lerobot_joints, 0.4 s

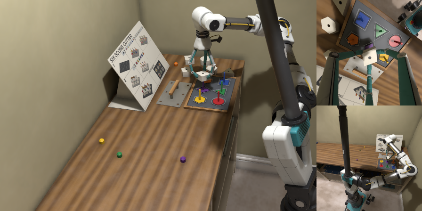R joints 145 55 -95 109 117 -106 -49, 590 -276 104, 0 0 -100, -26 97 0, 47, tips 0 -30 199, 26 15 199, -25 15 199. Torso joints 123. Base. Camera -119 1110 1074, 47 -66 -59, -84 -53 -7
{"j1.pos": 145.2, "j2.pos": 55.3, "j3.pos": -95.4, "j4.pos": 108.7, "j5.pos": 117.4, "j6.pos": -106.0, "j7.pos": -48.9, "grip.pos": 27, "thumb_x.pos": 0.0, "thumb_y.pos": -30.0, "thumb_z.pos": 198.8, "index_x.pos": 26.3, "index_y.pos": 14.9, "index_z.pos": 199.1, "middle_x.pos": -25.2, "middle_y.pos": 14.9, "middle_z.pos": 199.1, "t1.pos": 122.5, "forward.pos": 0.0, "left.pos": 0.0, "turn_left.pos": 0.0}

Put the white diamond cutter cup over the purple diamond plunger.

{"j1.pos": 142.4, "j2.pos": 57.4, "j3.pos": -95.9, "j4.pos": 112.7, "j5.pos": 114.3, "j6.pos": -103.0, "j7.pos": -48.6, "grip.pos": 18, "thumb_x.pos": 0.0, "thumb_y.pos": -21.7, "thumb_z.pos": 197.1, "index_x.pos": 17.1, "index_y.pos": 7.4, "index_z.pos": 196.9, "middle_x.pos": -17.1, "middle_y.pos": 8.9, "middle_z.pos": 197.1, "t1.pos": 122.5, "forward.pos": 0.0, "left.pos": -0.1, "turn_left.pos": 0.0}
